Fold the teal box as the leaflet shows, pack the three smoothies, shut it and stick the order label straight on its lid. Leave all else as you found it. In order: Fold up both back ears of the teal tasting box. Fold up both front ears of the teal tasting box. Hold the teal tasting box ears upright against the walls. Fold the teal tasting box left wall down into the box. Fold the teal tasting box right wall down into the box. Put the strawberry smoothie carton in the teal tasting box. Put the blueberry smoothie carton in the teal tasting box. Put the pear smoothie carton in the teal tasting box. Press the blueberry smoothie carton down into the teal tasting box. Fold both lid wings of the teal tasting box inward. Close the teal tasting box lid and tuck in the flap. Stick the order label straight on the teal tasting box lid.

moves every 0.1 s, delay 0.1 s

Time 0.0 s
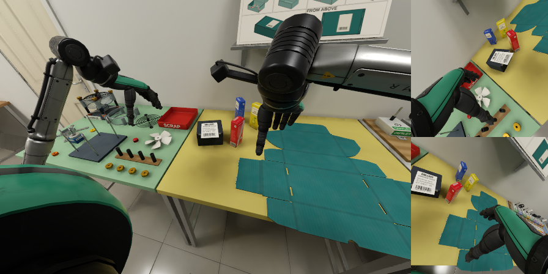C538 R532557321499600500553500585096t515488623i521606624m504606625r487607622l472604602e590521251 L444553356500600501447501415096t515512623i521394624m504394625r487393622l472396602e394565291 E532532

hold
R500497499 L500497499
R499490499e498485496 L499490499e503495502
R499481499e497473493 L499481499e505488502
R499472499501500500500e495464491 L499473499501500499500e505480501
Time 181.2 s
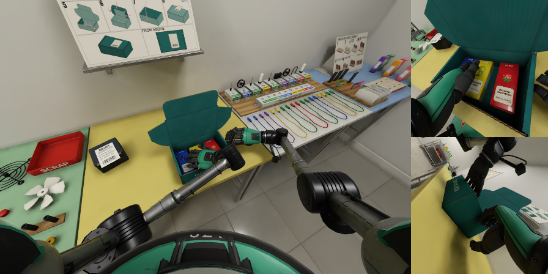C549 R530635361430562535429438467050t515515625i521580626m504579625r487580622l472582610e570585281 L504636333517595525593493465028t556396574i527357597m505349604r483362605l460377585e452599262 E500548

R509495498t500499500i500506500m500501500r500501500l500501500 L494467481494513501500m499498498r500494494e484501501
R517488498 L490469470490524504500r500492493e481505492
R519478499502500499500t500496500i499501500m500503500r500503500l500503500 L488473465486533506500r500494494e488511475
R510455505509497497500i499498500 L484477468485539507500e487511472
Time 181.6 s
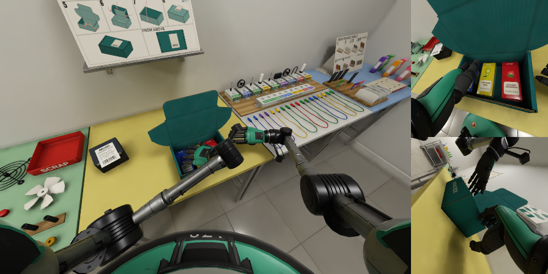C549 R535632360430562536429438467054t515514625i522586626m504580625r487581622l472583610e572586280 L501624324518598511583491445030t556396574i527357597m504346602r482356599l460377585e446600262 E500548

R499439510518493496500t500495500i500499500m500504500r500504500l500503500 L480479477487542508500e481506483
R490440515526489496500t500496500i500501500m500504500r500504500l500503500 L476482492492543512500r500501500e469498501
R488454517529487498500m500504500 L473484505497542515500r500501500e463492514
R488465518530485501500t500496500i500503500m500504500r500504500l500502500 L473487514501541518500r500496495e459486520
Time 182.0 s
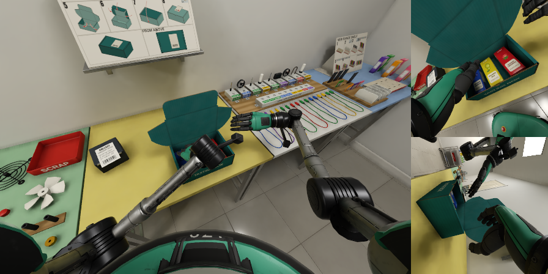C549 R535610365429555544430454445061t515509625i521585626m504585625r487586622l472588609e575587278 L492616317504599490542489410030t556396574i527357597m504346602r483360603l460377585e438602256 E500548

R490471517528485503500i500503500m500504500l500502499 L474490516504540521500e457483520
R493476512522488504500t500497500i500503500r500503500l500503499 L475491517507539522500
R495484507514492504500t500498500 L475492516509538523500
R498492503 L473492515511537523500r500501500
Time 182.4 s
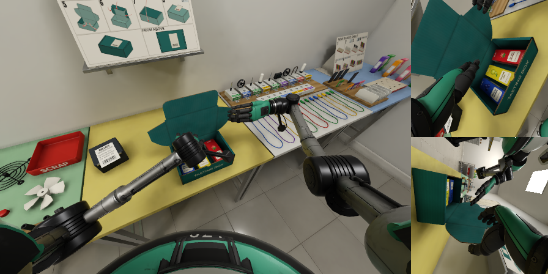C549 R531599370420538546443474422068t515506625i521588626m504589625r487589622l473588609e573577287 L482612322476597500496499400030t556396574i527357597m504346602r483358601l460377585e421596262 E500548

L471491513512536523500r499497496
L468490510515535521500
R500500499500500500500 L467489508517536518500
L466490505520537513500
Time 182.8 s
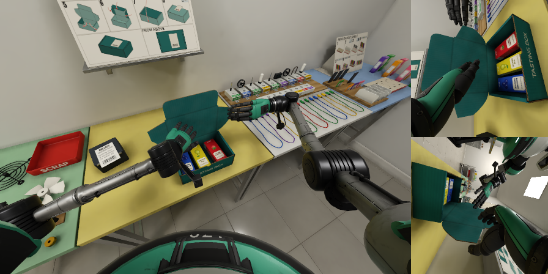C549 R530597371418533546446477419070t515505625i521589626m504589625r487590622l472592608e572575290 L469607330455580539442507419030t556396574i527357597m504346602r483358601l460377585e401585262 E500548

L467490503521537508500r500501500
L470490502521535504500r500497496
L474490502520532501500
L480494501515526499500
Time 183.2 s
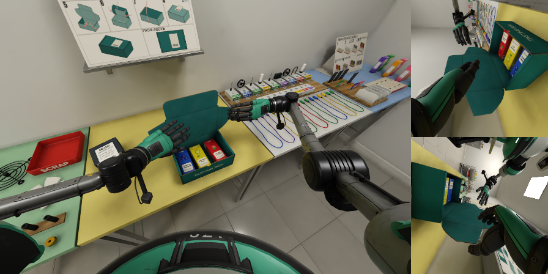C549 R530597371418533546446477419070t515505625i521589626m504589625r487590622l472592608e572575290 L458602333472561574412515454030t556396574i527357597m504346602r483360603l460377585e377560247 E500548

L487497500510519499500
L491499501507513499500
L492498501506510499500r500501500
L492498501506510499500r500497496
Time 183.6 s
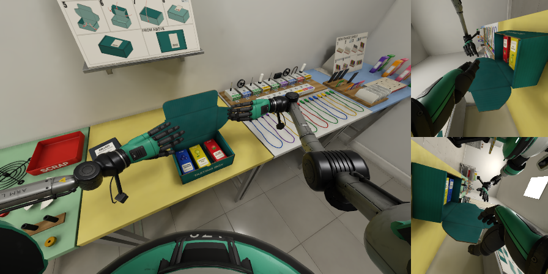C549 R530597371418533546446477419070t515505625i521589626m504589625r487590622l472592608e572575290 L453600333498546589403520487030t556396574i527357597m504346602r483358601l460377585e371546239 E500548

L492497501506510499500
L492498501506510499500
L492497501506511498500
L492497500507512498500
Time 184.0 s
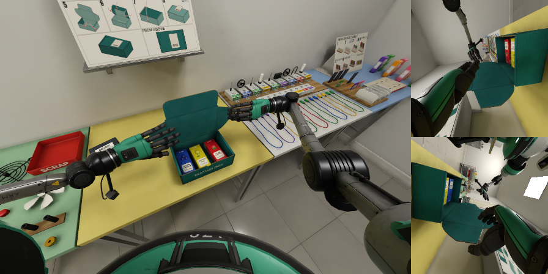C549 R530597371418533546446477419070t515505625i521589626m504589625r487590622l472592608e572575290 L450599334510539592402522502030t556396574i527357597m504346602r483358601l460377585e371542238 E500548

L495498499505509499500
hold
L501500500500501500500
hold
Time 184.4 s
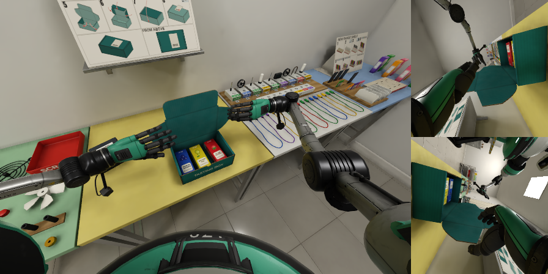C549 R530597371418533546446477419070t515505625i521589626m504589625r487590622l472592608e572575290 L448598334520533592403523512030t556396574i527357597m504346602r483358601l460377585e371540238 E500548

L500500500
Lr500501500
Lr499497496
hold
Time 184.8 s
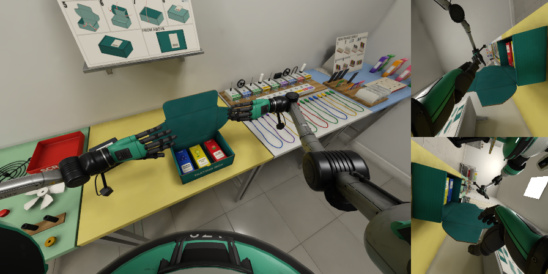C549 R530597371418533546446477419070t515505625i521589626m504589625r487590622l472592608e572575290 L448598334520534592403523512030t556396574i527357597m504346602r483360603l460377585e371541238 E500548

Lr499496496l500498498
Lt507504503i500503504m500502502r500496495
Lt521527517i499512513m501510509r501515511l500502502
Lt517556536i498521519m502524518r503564520l504533519
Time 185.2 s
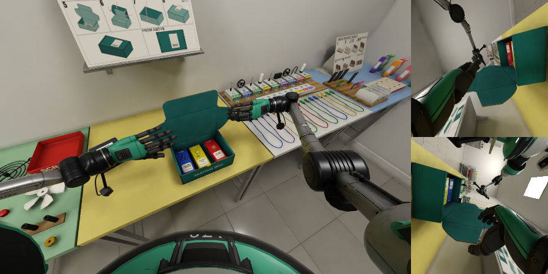C549 R530597371418533546446477419070t515505625i521589626m504589625r487590622l472592608e572575290 L448598334520534592403523512031t560399576i527358599m504348603r482357600l460376585e371541238 E500548

Lt488581545i498528521m502536519r506596492l514571509
Lt443589533m501535513r507580457l517577475
Lt444563515i499516508r503538451l510548458
Lt467532501m500510502l507513467
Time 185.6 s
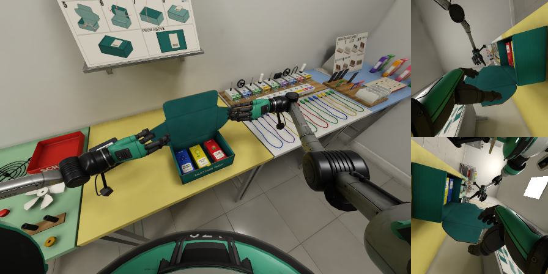C549 R530597371418533546446477419070t515505625i521589626m504589625r487590622l472592608e572575290 L448598334520534592403523512089t540492626i524388621m506388625r489458585l473458582e371541238 E500548

Lt488512497
Lt494503499i500504501m500503500r500499495l502499495
R500500501
R500500503 L500499501t497499500i500504501
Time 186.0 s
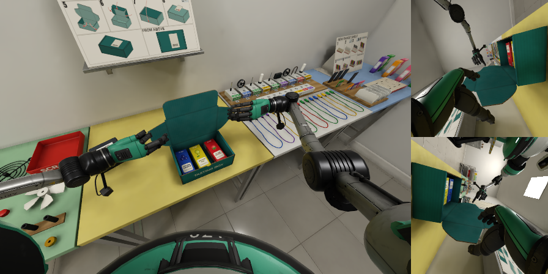C549 R530597371418533546446477419070t515505625i521589626m504589625r487590622l472592608e572575290 L448598334520534592403523512096t517511623i524396625m506395625r490460567l479461560e371541238 E500548

R499499505 L500499503t499497501i500503501
R498499506 L499499506t500495501i500505501m500503500
R497500507 L499500507t500497501i500502500m500501500
R496501507 L499500507t500495500i500505500m500506500
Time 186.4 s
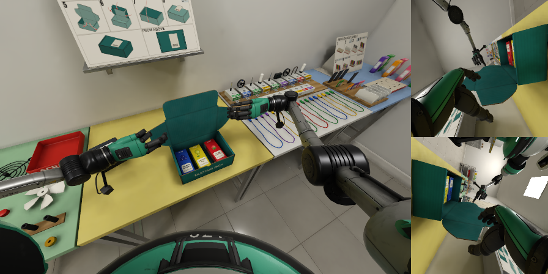C549 R530597373417533546446477419070t515505625i521589626m504589625r487590622l472592608e571572292 L448598335520534592403523512093t515507624i524400626m506397625r490460566l479461559e371541238 E500548

R496500507 L499500506t500496500i500504500
R496499505500500499500 L499499506t500495500i500505500m500506500
R495499504 L499499507t500497500i500504500m500505500
R495500503 L499499507t500496500i500504500m500505500
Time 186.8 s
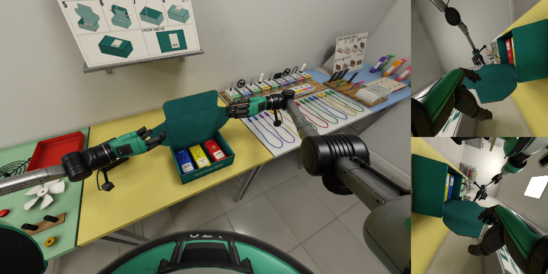C549 R528597375418534546446477419070t515505625i521589626m504589625r487590622l472592608e569567295 L448598338520534592403523512082t515502625i524406626m506403625r490460566l479461559e371543238 E500548

R494500503 L500500506i500504500m500505500
R493500502 L500500506t500497500m500505500
R491500500 L501500507t499500500i500501500m500501500
R489500498 L503500509t500493500i500503500m500503500r500500499l500500499
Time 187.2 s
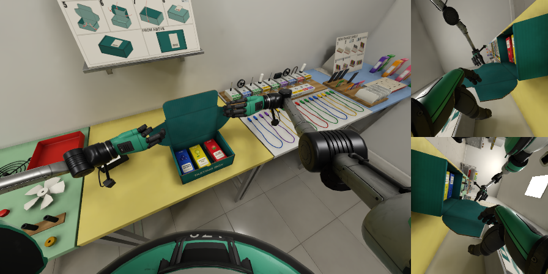C549 R526597376418534546446477419070t515505625i521589626m504589625r487590622l472592608e568565297 L448598340520534592403523512074t515498625i524410626m506409625r490460566l479461559e371545239 E500548

R489500494 L510500505t500498500i500501500m500502500r500501500l500501500
R492500490t500501500m500499500r500499500l500498501 L516500500t500497500i500502500m500503500r500500499l500501500
R499501482t500502500 L517501489t500501500r500500501l500500501
R505502476t500507500i500498500m500498500r500497500l500497501 L515502480t500499500r500499500
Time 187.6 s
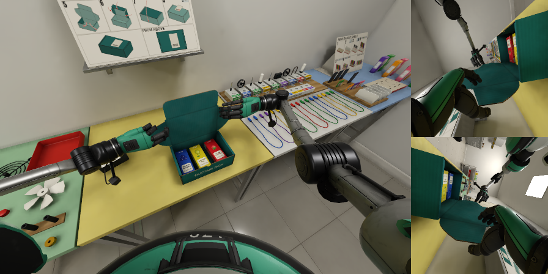C549 R522598373418534546446477419069t515505625i521589626m504589625r487589622l472591609e567572293 L452598342520534592403523512067t515495625i524412626m506412625r490460566l479461559e373549241 E500548

R507504473500501500500t500499500m500497500e514530470 L513504476t500491500i500504500m500504500r500500499l500499499
R505505474501502500500i500497500m500496500r500496500l500497500 L514505477500498501500t501486500i500506500m500506500r500500497l501500497e501508487
R502507475501504499500i500497500m500495500r500496500l500496500 L517506481500495502500t501482499i499507500m500507499r500500497l501500497e507527479
R500509477501507498500t501500500i500497500m500495500r500495500l500497500 L521508483499493502500t501485499i499506500m500506499r500500497l501499497e518554462
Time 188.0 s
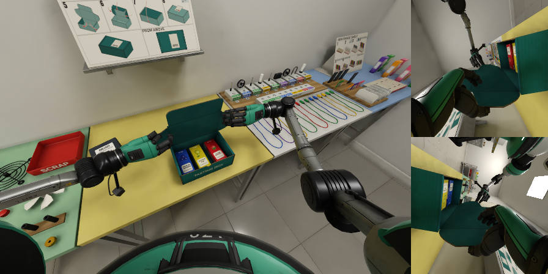C549 R524599364419534548443479420069t514502624i521586626m504585625r487586622l473587610e572584282 L457600333517534592403522510057t515489625i524417626m506417625r490460564l479461558e372551237 E500548

R498508479502507498500t501501500i500496500m500496500r500495500l500496500 L521506487499493503500r500500497l501499498e534571450
R497508482502507498500m500496500r500495500l500496500 L516505491500493503500t501495500i500501500m501500500r500500497l500500498e548573446
R496506485502506498500i500496500m500496500r500495500l500496500 L513504495501493503500i500499500m500499500r500500497l500500498e555562453
R494506486502506498500i500496500m500495500r500495500l500496500 L514506496500494503500t501500500i500497500m500497500r500500497l500500498e557550463
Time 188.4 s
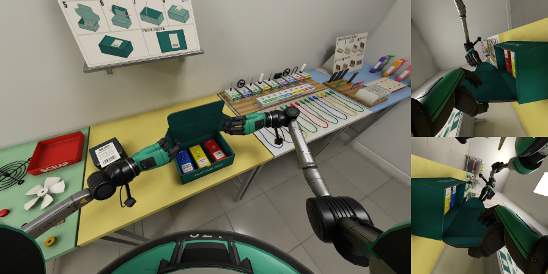C549 R524602356426536557435482426066t513500624i521582626m504579626r487579622l473581609e575593269 L463603329507535593402518501046t515482624i523421626m506421624r490460561l479460555e384574221 E500548

R492505487503506499500i500495500m500495500r500496500l500496500 L515505498500493503500t501485497i500511499m500511499r500499497l500499498e555539472
R491505489503507499500i500495500m500495500r500495500l500496500 L515504499500493503500t502483496m500513498l500499498e552531478
R490503492503507499500i500494500m500495500r500496500l500496500 L514502500501493503500t502484497m500511499r500499498l500499498
R489501494503507498500i500494500m500495500r500495500l500496500 L513500502501493503500m500503500r500499498
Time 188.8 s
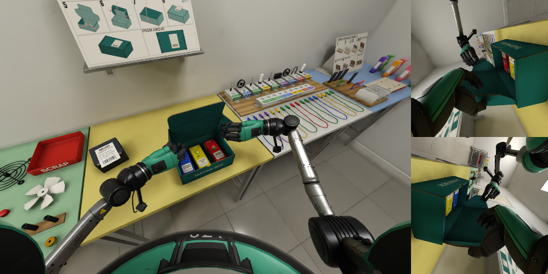C549 R521605352432536565428487432060t514500624i521576626m504573626r487573622l473577609e574598259 L468605328497535594401513491027t515472623i523431625m506430623r490459557l478459552e405591208 E500548

R489500495503507498500i500493500m500495500r500496500l500496500 L512499503501493503500t501495499i500501499l500499499
R489500495503507499500t501505501i500498500m500499500r500495500l500494500 L512500505500493503500t501496499r499499499
R491501496503506499500t502512501i500497499m500499499 L510500505500493503500r499498499e546510493
R493501498503506499500t502517500i500495498m500499498 L507499506501494503500e540507495
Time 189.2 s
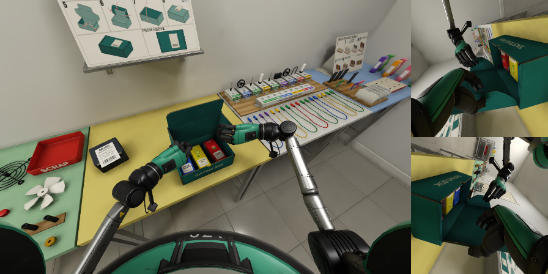C549 R518605350439534571422491438054t514501624i521570626m504568626r487569622l473572609e572601252 L471605329487534593402509483022t515469622i523432624m506432623r490458556l478458551e424598204 E500548

R495501501502505499500t502520500i500493498m500497499 L503501505501495503500e528503497
R497502504502505500500t502517499 L499503506501495502500
R499504507502504500500t502511499 L495504505501496502500
R501506509502503500500 L493504506502496502500
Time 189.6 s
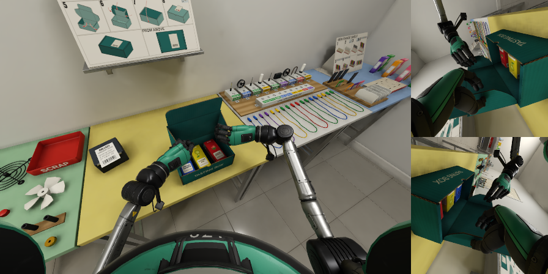C549 R516605351446532578417494445031t515519624i521563624m504566624r487567622l473569609e571603248 L472606331478533592403506475021t515468622i523432624m506432623r490457555l478458551e436600202 E500548

R501505508502502500500 L492504505
R501503507t501505499i500498499m500499499 L494503504501498500500t501496499i500501500m500501499
R501501504501501500500t501509498i500496499m500496499r500499500l500499500 Lt501492498i500504500m500504499
Rt501515497i500488499m500489499r500493500l500493500 L499500501t501489497i500509499m500509498
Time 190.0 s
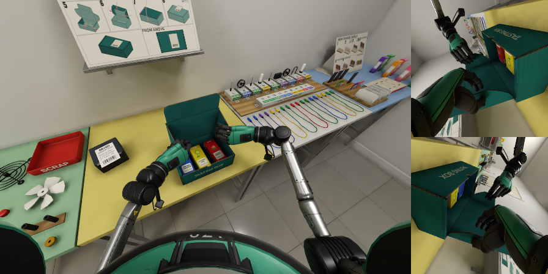C549 R517607354448531580416495447026t515523623i521562623m504565624r487567622l473569609e570603249 L469607333474530592404505471018t516466621i523433624m506432623r490457555l478458551e438600202 E500548

Rr500489500l500489500 Lm500508499
Ri499491499m501491500r500488499l500488500 Li500506500m500506500
Rt500507498i499494499m501493500r500490499l500490500 Lt501495499i500503500
Rt500508498i500495499 L501500499t501494499i500503500m500503500
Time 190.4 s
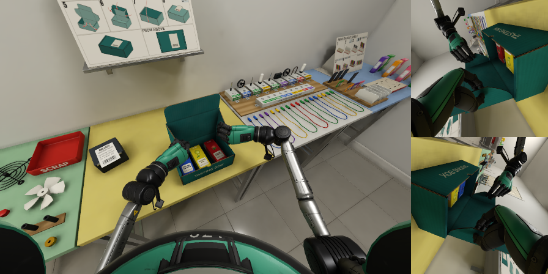C549 R517607354448530580415496447005t516533622i521551622m504555623r487556622l473558610e570603249 L469608333474530592404505471003t516460620i523441623m506441622r490457555l478458551e438600202 E500548

Rt501510497i500495499m500494499l500496499 Lt501491498i499505499m500505499
Rt501512497i500492499m500494499r500496500l500495499 Lt501491497i499505499m500505499
R501501498501501500500t501512496i499491498m500494499 L501501498501500501500t501490497i499506498m500505499
R502503497502501500500t501514496i499490497m500494499l500498500 L501503496502499502500t501489496i499507498
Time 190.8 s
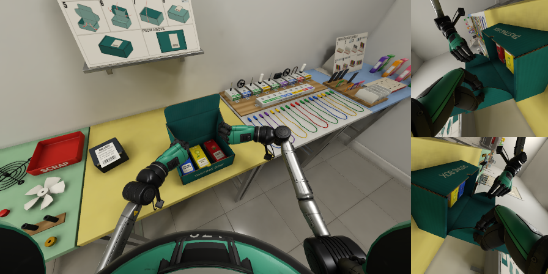C549 R517607354448530580415496447000t516534622i521548624m505548624r487549622l472550609e570603249 L469608333474530592404505471000t516458621i523444624m506444622r490457555l478458551e438600202 E500548

R504508494504501501500t501516495i499489496m500494498 L502508492504499502500m499505498
R506513491506501503500t501517494m500494498 L503513489506499502500t502488495e498493486
R507517490507499504500t501519494i499489495e501503484 L503517488507501503500m499505498e489493488
R507520490507497504500e503501489 L503520488507503503500i500507498e478494494
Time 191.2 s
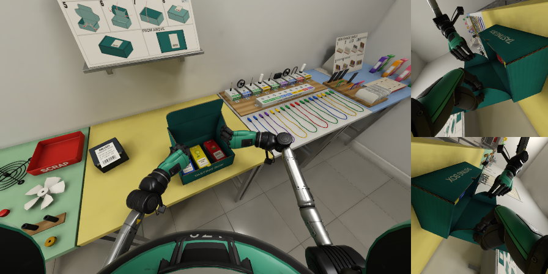C549 R519610352449524583415497448000t516533623i521545624m504546624r487548621l473549609e569604245 L470611330472523593405504470000t515458621i522444624m506445623r490457555l478458551e437598199 E500548

R507521492505495504500 L502521490506506502500e465495502
R506520494502493503500 L500520492503507500500t502487495e458494508
R504515497500493501500t503519493i499490496m501496498r501498499 L499516495501507499500
R503511499499494500500 L499512498499505499500
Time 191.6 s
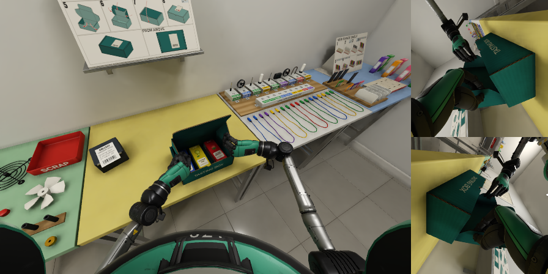C549 R521617348441516580419497441000t514533623i520546624m503546625r487548622l473549609e570604243 L471617326479516596402504478000t515458621i524444624m505445623r490457555l478458551e426596198 E500548

L499508500499503500500
Lt504487495i498508497m500506498
Ri501491496r500499500
hold
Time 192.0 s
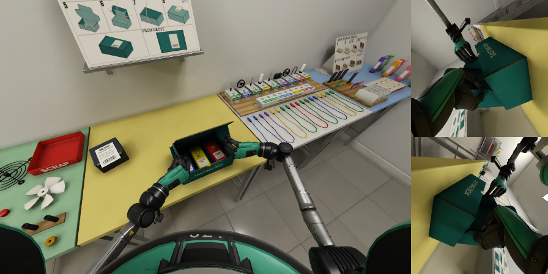C549 R521619348439516577421496438000t514532623i520545624m504546625r488548622l473550609e571603245 L471619325482516597402504482000t514457621i523444625m505445623r490457555l478458551e418594201 E500548

hold
Rt505519493l499500500
Rt504514496i499494498m500497499 Lt504489496
Rt501505499i500498500m500499500r500499500 Lt504490496m500505498
Rt500499500i500501500m500501500r500501500l501500500 Li499507497
Rt500499500m500501500r500502500l500501500
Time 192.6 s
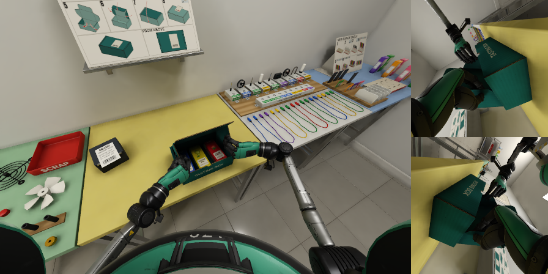C549 R521619348439516577421496438000t515532624i521546624m504546625r487548622l472550609e571603245 L471620325483516597402504482000t515458621i523444625m506445623r490457555l478458551e418594201 E500548

Rt500499500i500502501m500502500r500503500l500502500
Rt500499500i500504502m500503500r500503500l500503500 Lt504491496
Rt500496500i500510502m500508500r500507500l501505499
Rt501491500i500517501m500512500r500515500l500515500
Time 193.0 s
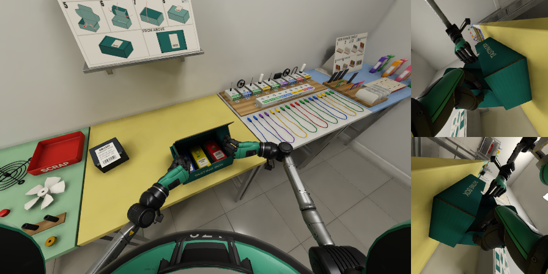C549 R521619348439516577421496438005t514529624i521548625m504549625r487551622l473553609e571603245 L471620325483516597402504482000t515458621i523444625m506445623r490457555l478458551e418594201 E500548

Rt501493500i500515501m500511500
Rt501498500i500510500m500510500
Rt500503500 Lt505491497
Rt500504500
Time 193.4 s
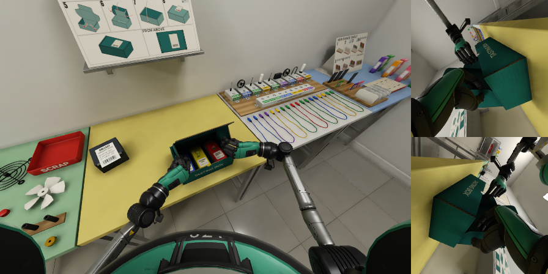C549 R521619348438516577421496438026t515523624i521564626m504563625r487565622l473567609e571603245 L471620325483516597402504482000t515458621i523444624m506445623r490457555l478458551e418594201 E500548

R501500500t500505500
R503499496t500504500
R506498491t500501500i500502500m500502500r500502500l500502500
R515495483
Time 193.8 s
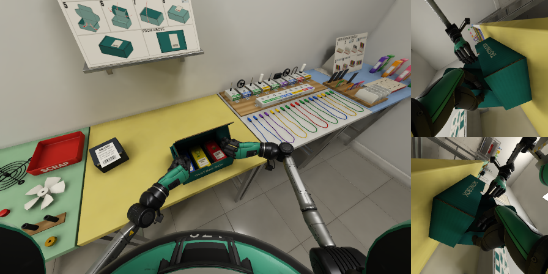C549 R522619347438516577421496438022t515527624i521564625m504565625r487565622l473567609e571603244 L471620325483516597402504482000t516458621i523445624m506445623r490457555l478458551e418594201 E500548

R525492478t500497500i500504500m500504500r500503500l500504500 L499501501500501500500
R540490483499500500500r500503500 L499501501500504500500
R549486494498502499500t500497500i500503500m500503500r500503500l500503500 L498501501501507499500
R542465511493510495500t500497500i500503500m500503500r500503500l500503500 L498502501501508499500
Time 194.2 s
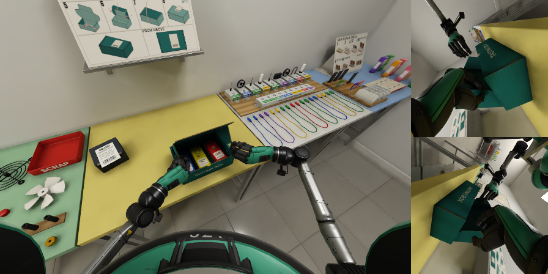C549 R534616340439517577421496439028t515525624i521568625m504569625r487569622l473571609e576603237 L471620325486516598401504485000t516458622i523445624m506445623r490457555l478458551e415594203 E500548

R525443523487519491500t500497500i500503500r500503500 L497502501501509499500
R509429527481526489500t500496500i500504500m500504500r500504500l499504500 L497502500500509499500
R501430525478529490500t500498500i500502500m500502500r500502500l499502500e520488524 L496502500500509499500
R490438520476532492500t500495500i500505500m500505500r500505500l500505500e505492538 L497502501501508499500
